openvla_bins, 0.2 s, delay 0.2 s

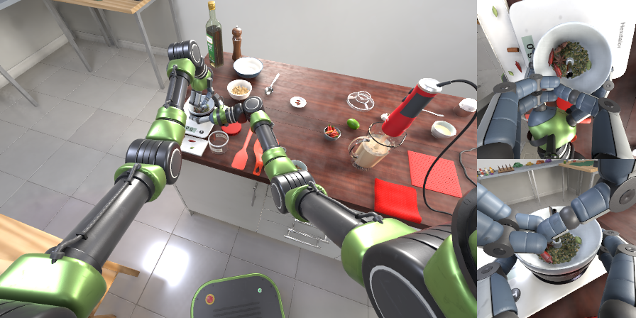R -147 -201 900, -71 -32 63, 65 -63 42, 99, tips 0 -57 145, 12 59 147, -12 58 146. L -138 -204 856, -8 65 75, 55 -60 58, 0, tips 0 5 129, 12 -4 130, -12 -5 131. Base. Head -9 56. Camera 696, 0 -55 -83

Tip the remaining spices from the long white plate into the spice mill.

128 128 128 128 128 128 170 128 128 128 128 128 128 128 128 128 128 128 128 128 128 128 0 128 128 128 128 128 128 128 128 128 128 128 128 128 128
